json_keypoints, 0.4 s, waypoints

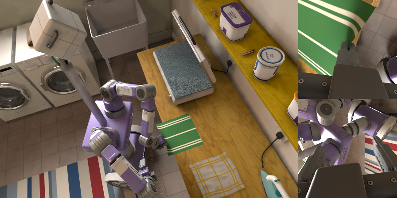R 346 -349 312, -21 65 -73, 37 -64 -68, 94. L 412 -88 22, 49 25 -83, -74 -38 -55, 2. Camera 555 -666 1529, -17 52 -84, 98 12 -13
{"right": {"points": [370.6, -426.8, 399.9, 324.8, -312.2, 350.8, 366.5, -385.1, 273.8]}, "left": {"points": [353.2, -118.0, 122.5, 403.9, -91.9, 16.4, 420.0, -83.7, 28.3]}}

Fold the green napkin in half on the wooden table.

{"right": {"points": [369.7, -426.4, 399.6, 324.4, -311.9, 349.7, 366.1, -385.5, 273.3]}, "left": {"points": [374.2, -108.4, 158.0, 393.9, -98.2, 39.6, 411.4, -89.3, 45.0]}}
